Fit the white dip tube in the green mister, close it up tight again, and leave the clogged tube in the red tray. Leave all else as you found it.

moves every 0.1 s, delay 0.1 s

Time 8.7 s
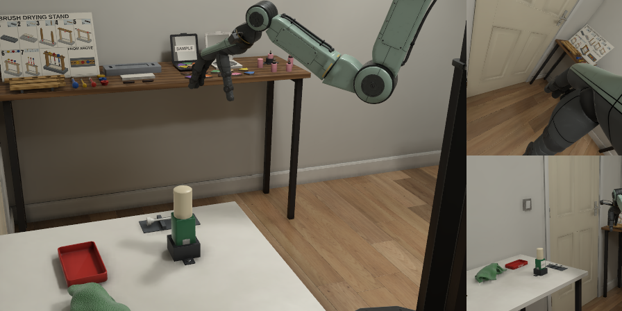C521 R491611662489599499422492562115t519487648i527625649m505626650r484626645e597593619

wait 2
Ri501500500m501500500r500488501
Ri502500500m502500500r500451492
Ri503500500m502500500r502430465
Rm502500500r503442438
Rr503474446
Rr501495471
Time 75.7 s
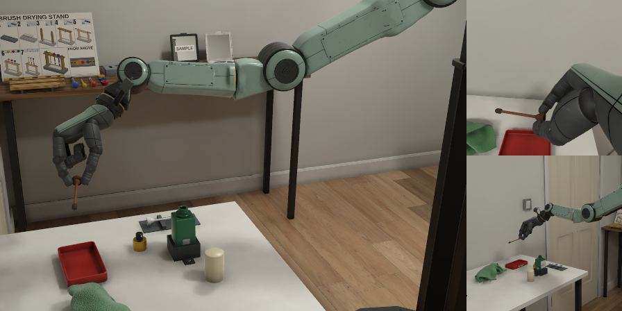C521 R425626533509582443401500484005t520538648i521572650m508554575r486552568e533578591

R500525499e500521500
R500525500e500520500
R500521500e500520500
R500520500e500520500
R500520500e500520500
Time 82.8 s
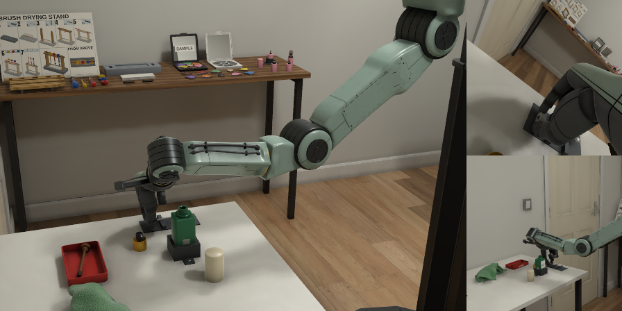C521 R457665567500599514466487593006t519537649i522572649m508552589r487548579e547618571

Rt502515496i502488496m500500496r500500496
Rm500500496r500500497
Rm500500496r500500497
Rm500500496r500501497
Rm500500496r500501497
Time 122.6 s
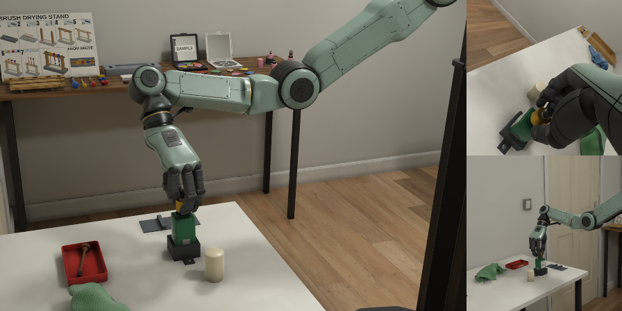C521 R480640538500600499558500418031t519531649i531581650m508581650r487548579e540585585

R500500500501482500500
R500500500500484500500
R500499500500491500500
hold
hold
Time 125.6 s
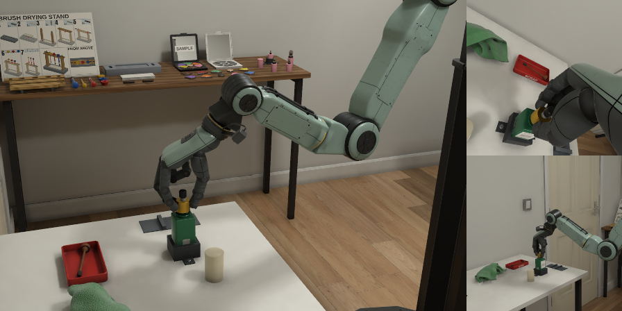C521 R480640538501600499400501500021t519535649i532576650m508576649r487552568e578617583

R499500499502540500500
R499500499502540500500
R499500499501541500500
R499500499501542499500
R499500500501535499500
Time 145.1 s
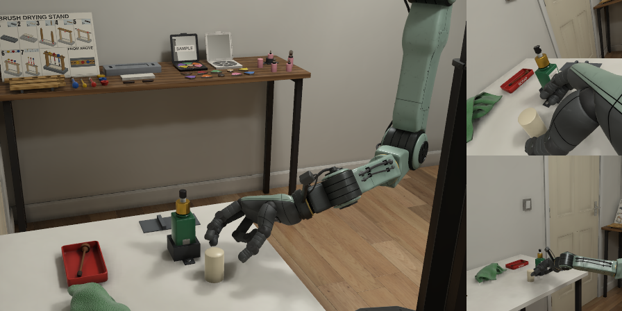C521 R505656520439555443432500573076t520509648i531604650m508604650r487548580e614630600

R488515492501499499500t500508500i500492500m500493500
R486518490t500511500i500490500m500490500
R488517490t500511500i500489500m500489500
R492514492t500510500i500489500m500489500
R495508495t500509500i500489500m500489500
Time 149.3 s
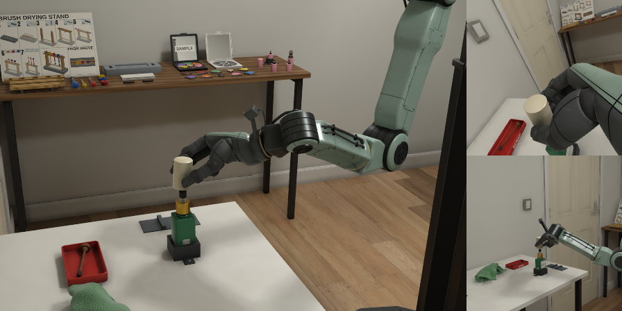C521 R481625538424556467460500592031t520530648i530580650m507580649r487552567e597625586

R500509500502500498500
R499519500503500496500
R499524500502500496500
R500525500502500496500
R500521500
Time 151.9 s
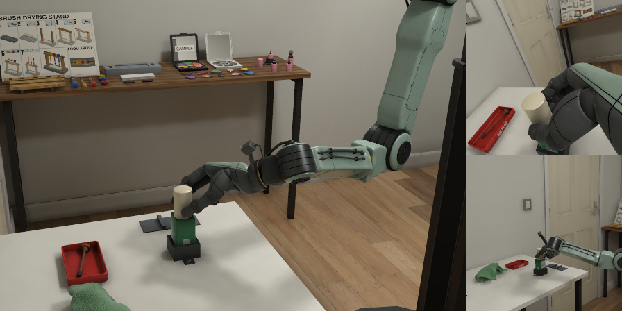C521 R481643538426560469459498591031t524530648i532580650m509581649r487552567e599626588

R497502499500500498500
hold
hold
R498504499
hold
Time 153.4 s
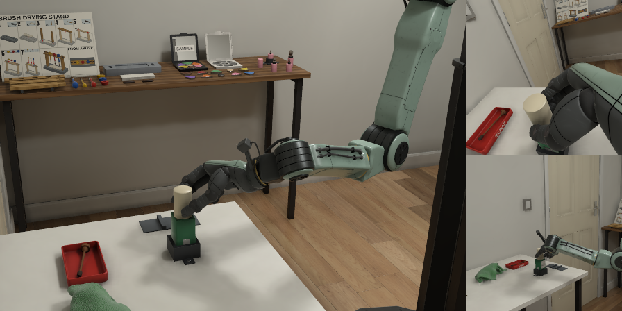C521 R481642538427562472464499593033t522529648i531581650m508582650r487552567e597625586

R499501499500501500500t501500500i500501500m500501500
R500500500t501500500
R506495502t501497500i500503500m500503500
R512489505t499493500i500507500m500508500r500498504
R516484507t498491500i500511499m500510500r500497507
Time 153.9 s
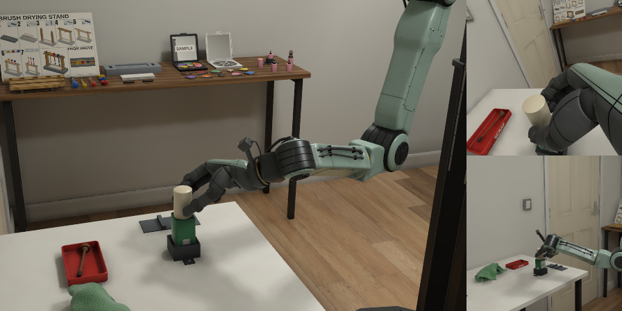C521 R482641539426562473465499594039t523526648i531585650m508585650r487552567e597625586

R517481508t498490500i500511500m500511500r500497508
R518480508t498491500i500510500m500510500r500499507
R517478507t499490500i500510500m500511500r500499505
R517476507t499491500i500509500m500509500r500500503
R518475508m500505500r500500502
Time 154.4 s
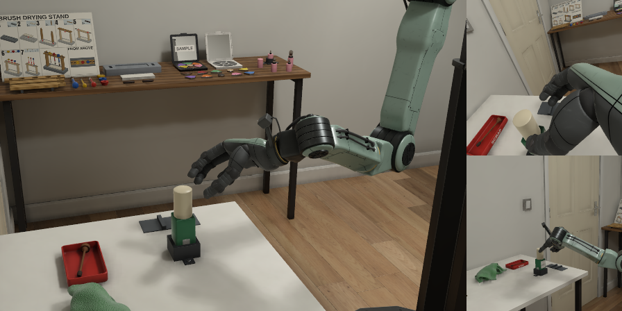C521 R492629543427562473465499594072t520511649i531601650m508602650r487548578e602627589

R515479507
R510485504
R504493502
hold
R500500500
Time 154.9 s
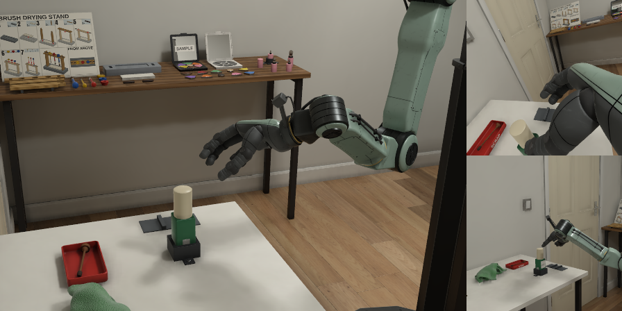C521 R498621546426562473465499594079t520507649i531605650m508605650r487549580e605628590

hold
hold
hold
hold
hold
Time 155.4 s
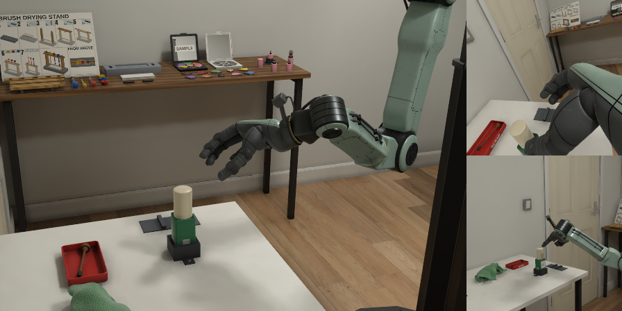C521 R498621546426562473465499594079t520507649i531605650m508605650r487549580e605628590

hold
hold
hold
hold
hold
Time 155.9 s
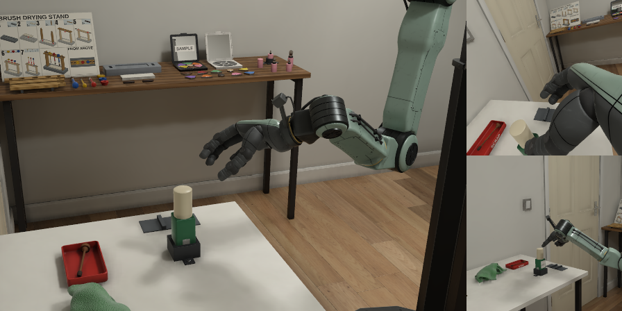C521 R498621546426562473465499594079t520507649i531605650m508605650r487549580e605628590

done
